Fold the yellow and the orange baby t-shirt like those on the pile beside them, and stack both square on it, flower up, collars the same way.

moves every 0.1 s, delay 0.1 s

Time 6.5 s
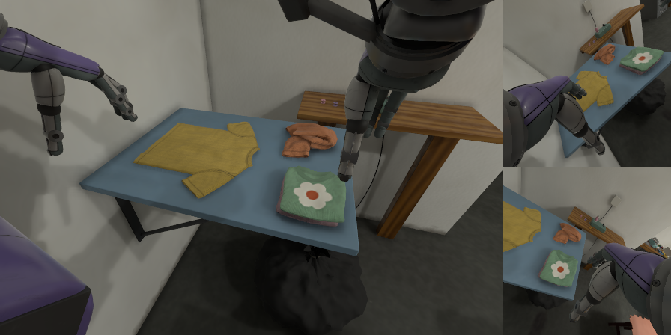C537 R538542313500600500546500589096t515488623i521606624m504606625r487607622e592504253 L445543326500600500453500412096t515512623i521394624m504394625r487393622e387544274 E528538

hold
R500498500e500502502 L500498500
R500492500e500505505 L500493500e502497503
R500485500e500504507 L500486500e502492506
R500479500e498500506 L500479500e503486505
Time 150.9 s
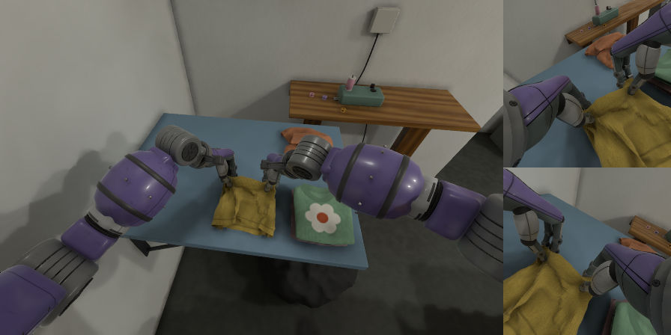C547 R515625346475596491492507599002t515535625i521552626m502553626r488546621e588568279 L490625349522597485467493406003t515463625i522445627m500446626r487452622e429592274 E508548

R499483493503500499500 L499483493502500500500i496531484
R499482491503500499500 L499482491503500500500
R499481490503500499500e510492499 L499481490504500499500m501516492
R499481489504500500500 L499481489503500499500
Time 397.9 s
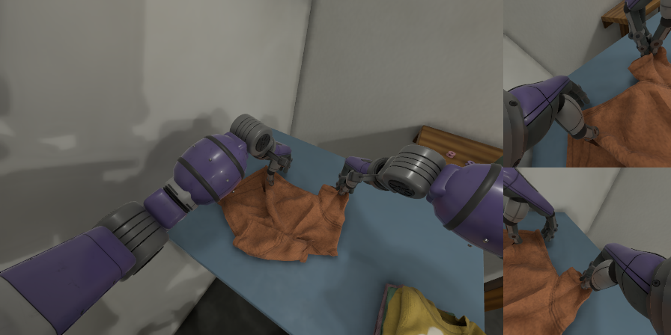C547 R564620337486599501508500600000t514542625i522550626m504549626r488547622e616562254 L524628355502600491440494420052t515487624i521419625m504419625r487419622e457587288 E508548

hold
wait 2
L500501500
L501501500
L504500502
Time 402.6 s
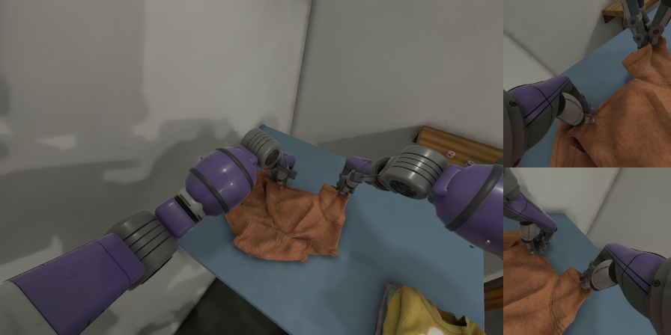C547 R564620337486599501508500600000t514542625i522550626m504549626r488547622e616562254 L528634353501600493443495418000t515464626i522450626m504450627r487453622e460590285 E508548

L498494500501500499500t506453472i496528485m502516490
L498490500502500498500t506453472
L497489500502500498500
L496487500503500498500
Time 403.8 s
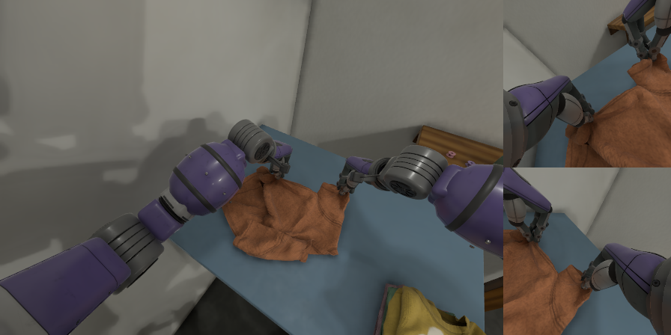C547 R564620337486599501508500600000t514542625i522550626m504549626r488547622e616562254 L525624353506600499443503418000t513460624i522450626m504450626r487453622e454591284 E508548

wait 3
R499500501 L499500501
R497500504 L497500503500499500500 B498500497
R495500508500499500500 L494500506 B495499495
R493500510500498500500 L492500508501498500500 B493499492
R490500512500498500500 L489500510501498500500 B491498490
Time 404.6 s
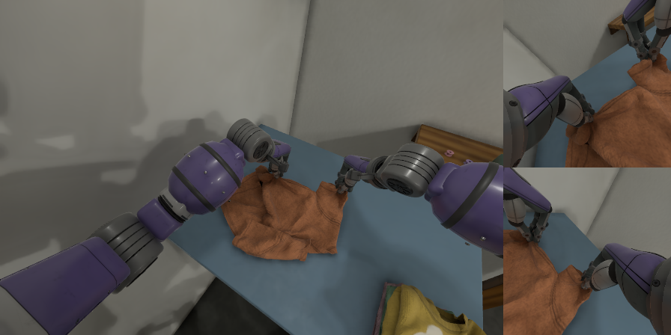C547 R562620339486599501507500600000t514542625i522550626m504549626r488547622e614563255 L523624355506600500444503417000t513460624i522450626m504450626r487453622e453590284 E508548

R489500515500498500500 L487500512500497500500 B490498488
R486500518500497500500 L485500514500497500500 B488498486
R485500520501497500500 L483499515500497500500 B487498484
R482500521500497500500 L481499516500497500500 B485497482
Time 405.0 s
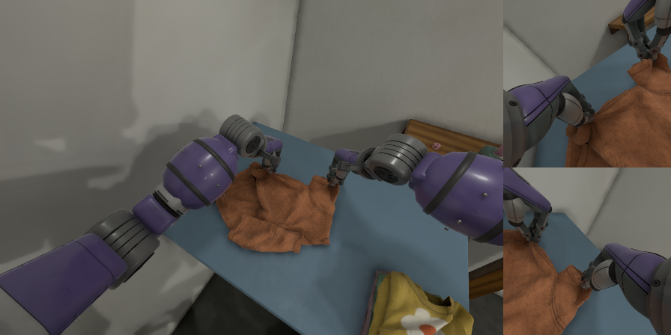C547 R557620346486599500503500600000t514542625i522550626m504549626r488547622e609564261 L518624360506600500448503415000t513460624i522450626m504450626r487453622e452589285 E508548

R482499521500496500500 L480500517500496500500 B484497482
R481500522500496500500 L479500517500496500500 B484497481
R481500522501496500500e480498521 L478500517501496500500 B484497481
R480500523501497500500 L479500517501496500500 B484497481
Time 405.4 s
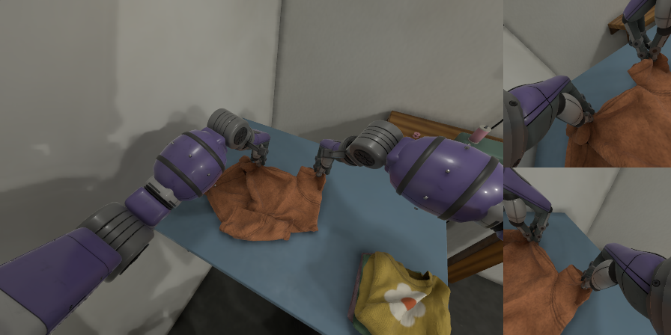C547 R549620355486599499498501600000t514542625i522550626m504549626r488547622e601565270 L509624368506600500452503412000t513460624i522450626m504450626r487453622e449586287 E508548

R481500522500497500500 L480500516500496500500 B484497482
R481500520500497500500 L480500515500497500500 B485497482
R482499518501497500500 L480500514500497500500 B486497484
R484500516501497500500 L482500513500497500500 B488498485
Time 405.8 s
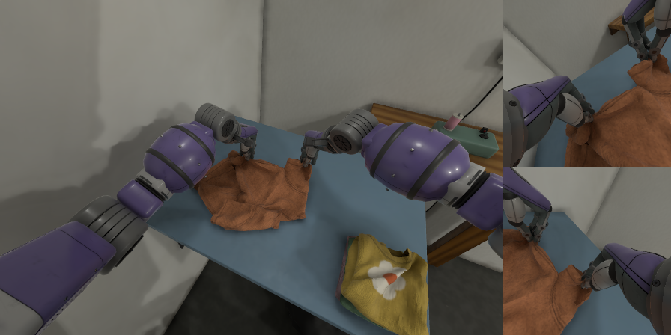C547 R541620364486599499493500600000t514542625i522550626m504549626r488547622e592564278 L501624374506600501457504410000t513460624i522450626m504450626r487453622e447584289 E508548

R485500515500497500500 L485500511500497500500 B489498487
R488500512500498500500 L488500509 B491499489
R491500509 L490500507500499501500 B493499492
R494500507501499500500 L493500505500499500500 B495499494
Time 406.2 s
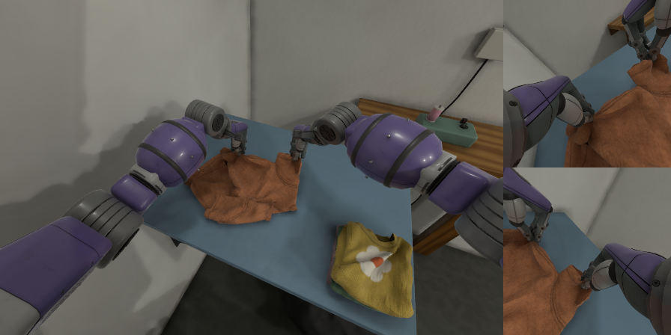C547 R536620370486599498489500599000t514542625i522550626m504549626r488547622e585564283 L495624378506600501460504409000t513460624i522450626m504450626r487453622e446582291 E508548

R496500504 L496500502500499500500
hold
hold
hold
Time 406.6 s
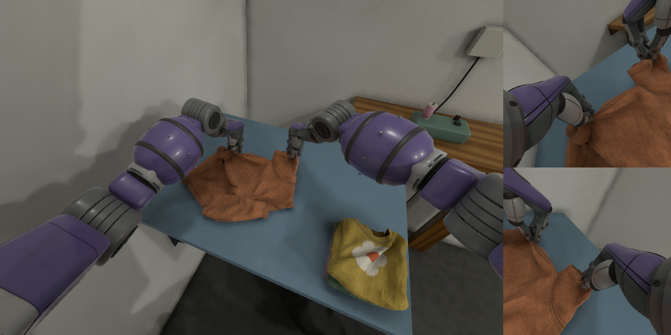C547 R534620371486599499488499599000t514542625i522550626m504549626r488547622e584564284 L493624379506600501461503408000t513460624i522450626m504450626r487453622e445582291 E508548

L500500500
hold
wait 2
R500496498501500500500 L499497498
R499491496501501501500 L498494495501500499500
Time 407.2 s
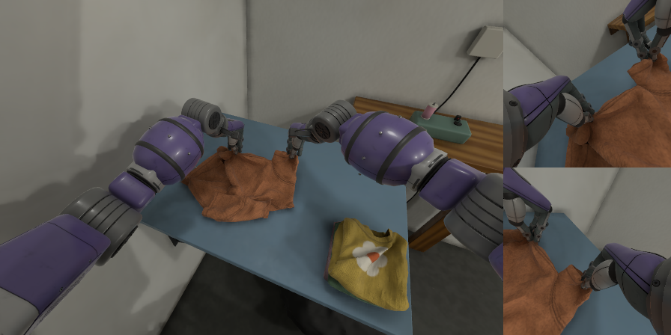C547 R534620371486599499488499599000t514542625i522550626m504549626r488547622e584564283 L493624379506600501461503408000t513460624i522450626m504450626r487453622e445582291 E508548

R500487495502501501500 L498492493
R500486495502501501500 L498491493501500498500
R499485495502501502500 L498489493501500498500
R499484494502502502500 L497489492502500498500
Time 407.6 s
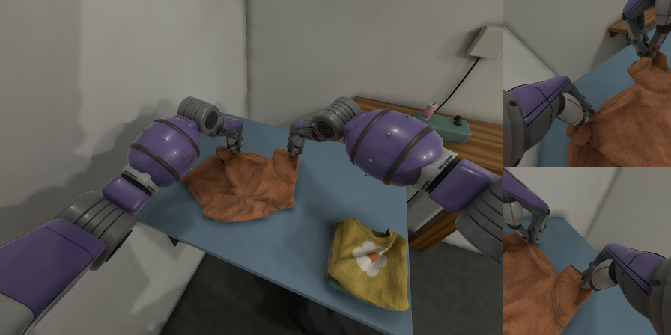C547 R534615369485599502490497599000t514542625i522550626m504549626r488547622e588563282 L492620377508600503461506408000t513460624i522449626m504450626r487453622e442584289 E508548

R499482492503502502500 L497487491502500498500
R499481491503502502500 L497487490502500498500
R498481491503501502500 L497486491502500497500
R498480491503501502500 L498485490502500497500
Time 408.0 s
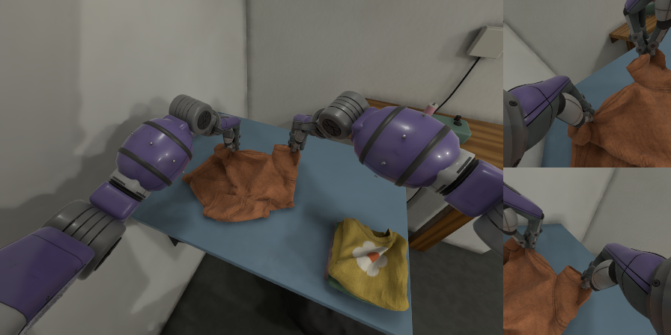C547 R533607366482598506493492599000t514542625i522550626m504549626r488547622e592562279 L491615373511599506461510408000t513460624i522449626m504450626r487453622e437586286 E508548

R498479490503502502500 L498484490502500498500
R499477489503502502500e511493495 L497483489502500498500
R498477488503502502500e511493495 L498483489502500498500
R498477488503502502500e510494495 L498482489502500498500
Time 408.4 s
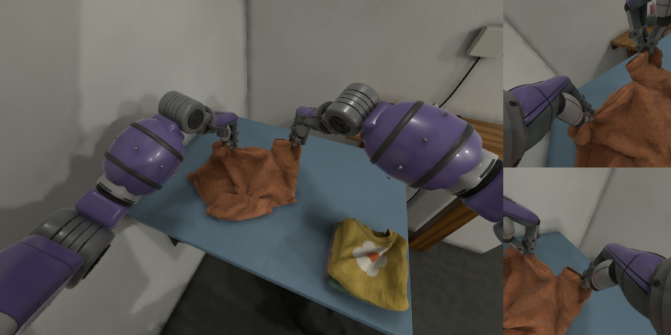C547 R533598362479597511495487599000t514542625i522550626m504549626r488547622e597560277 L490608369514599509462514409000t513460624i522449626m504450626r487453622e433587283 E508548

R497477487503502502500e509495495 L498482489502499499500
R498476486503502502500 L498481489502499499500
R498476485502501502500 L499480488502499499500
R498476485502501502500 L499480488502499499500
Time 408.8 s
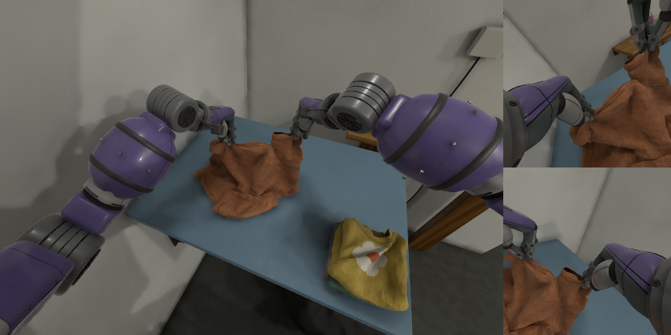C547 R531588356477596516499483599000t514542625i522550626m504549626r488547622e601558275 L490601364516598512463518409000t513460624i522449626m504450626r487453622e430587281 E508548

R497476484503501502500 L499480489502499499500
R497478485 L499481490502500499500
R499486490501501501500 L500488493502500499500
L500495497
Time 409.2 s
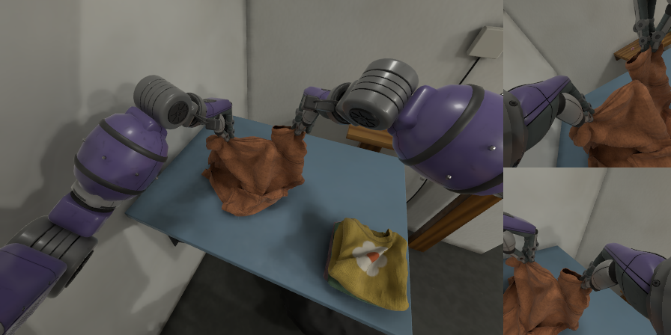C547 R530579350475595520500480598000t514542625i521550626m504549626r488547622e603556274 L490592360517597516464521409000t513460624i522449626m504450626r487453622e428587281 E508548

R500500500
L500500501
hold
hold
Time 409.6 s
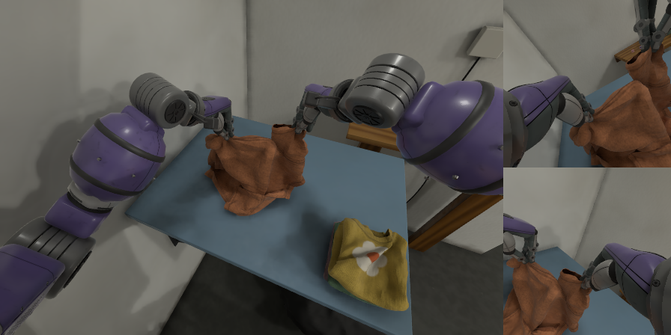C547 R530578350475595520501480598000t514542625i521550626m504549626r488547622e603556274 L489592360518597516464522409000t513460624i522449626m504450626r487453622e428587281 E508548

R499490494501501500500 L500492496501500500500
R498481488503501501500 L500483492502499499500
R498476485503501502500 L499479491
R498477485502501502500e506490499 L499480491502499500500
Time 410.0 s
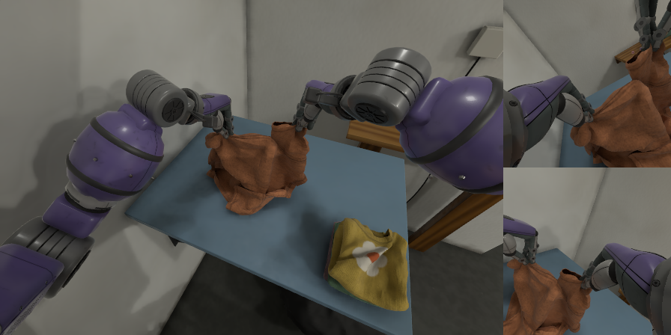C547 R530573347474594522502477597000t514542625i521550626m504549626r488547622e605555273 L490588358518597518465524409000t513460624i522449626m504450626r487453622e428586281 E508548

R498477487502501501500 L500480492503499501500
R498477488502501500500 L500481492503498501500
R498478489502501500500 L500482493502498501500
R498479489502501500500 L500483493502499501500
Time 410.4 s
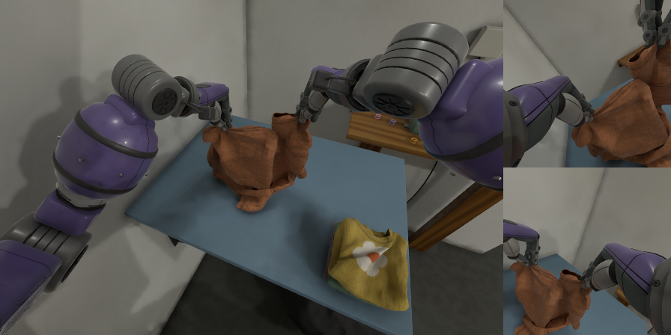C547 R529563341473593526504474597000t514542625i521550626m504549626r488547622e606550273 L489579354517596522467527409000t513460624i522449626m504450626r487453622e427584283 E508548

R498481490502500500500 L500484494502499501500
R498480491502500500500 L500483495502499501500
R499483492 L500485495501499501500
R499483492501500500500 L500486495502499501500
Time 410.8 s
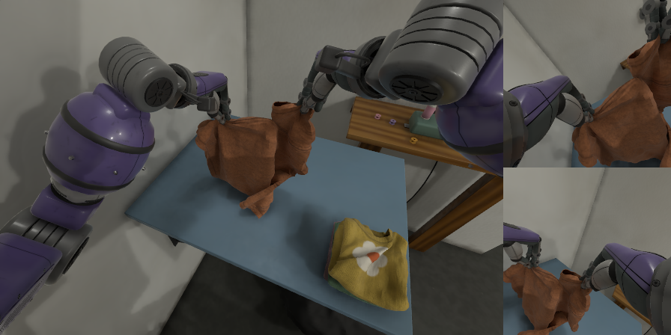C547 R528556337474592528504472596000t514542625i521550626m504549626r488547622e606547274 L489573352515596525468529410000t513460624i522449626m504450626r487453622e428582285 E508548

R499485493502500500500 L500487496
R499487494 L500489497501499501500
R499488495501501500500 L500489497501499501500
R499489495 L500491497
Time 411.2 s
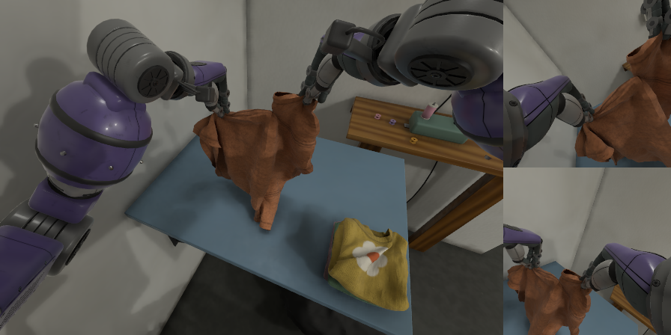C547 R528549335474592530505470595000t514542625i521550626m504549626r488547622e606545275 L489567350514595527469530410000t513460624i522449626m504450626r487453622e429580287 E508548

R499493497501500500500 L500495498501500500500
R500497499
hold
hold
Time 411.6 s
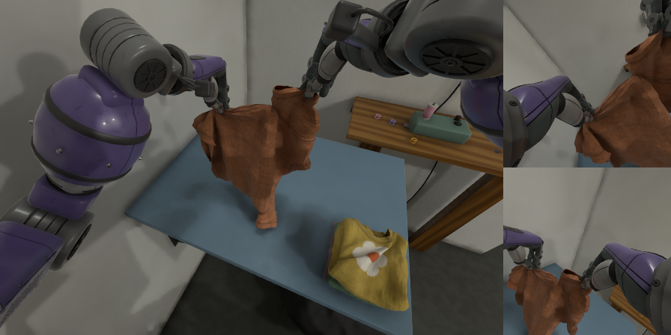C547 R528547334474591531505469595000t514542625i521550626m504549626r488547622e605544276 L489565350514595528469531410000t513460624i522449626m504450626r487453622e429580288 E508548

hold
hold
hold
hold
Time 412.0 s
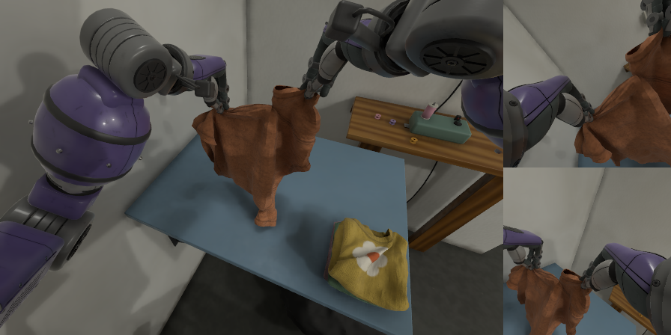C547 R528547334474591531505469595000t514542625i521550626m504549626r488547622e605544276 L489565350514595528469531410000t513460624i522449626m504450626r487453622e429580288 E508548

hold
B496499500
B484498500
B470495500
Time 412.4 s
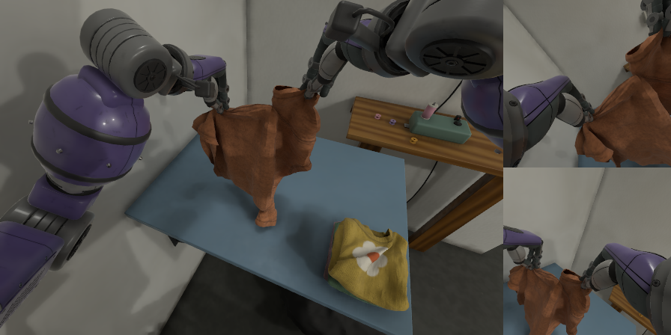C547 R528547333474591531505469595000t514542625i521550626m504549626r488547622e605544274 L489566350514595528469531410000t513460624i522449626m504450626r487453622e429580286 E508548

B461494499
B466495499
B479497500
hold
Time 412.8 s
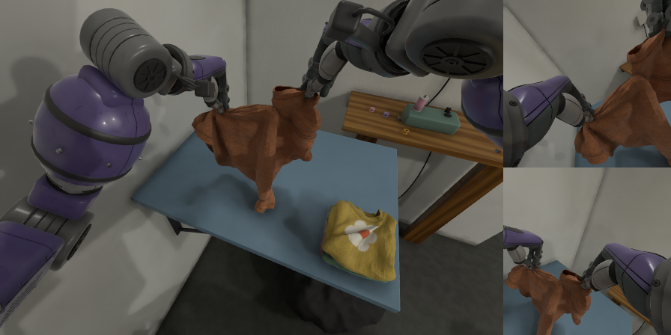C547 R528547334474591532505468595000t514542625i521550626m504549626r488547622e605544277 L489565350514595529469532410000t513460624i522449626m504450626r487453622e428580289 E508548

hold
hold
hold
L500498498
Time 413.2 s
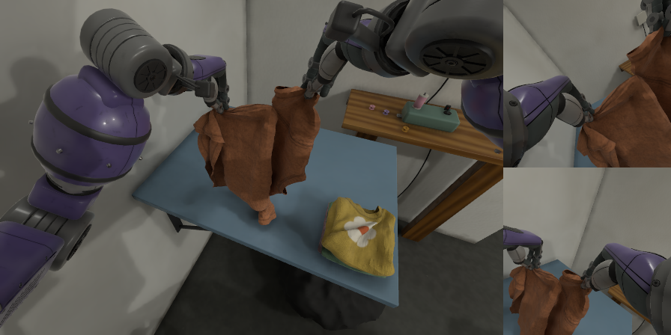C547 R528547334474591531505469595000t514542625i521550626m504549626r488547622e605544275 L489566350514595528469531410000t513460624i522449626m504450626r487453622e429580287 E508548

hold
hold
hold
hold
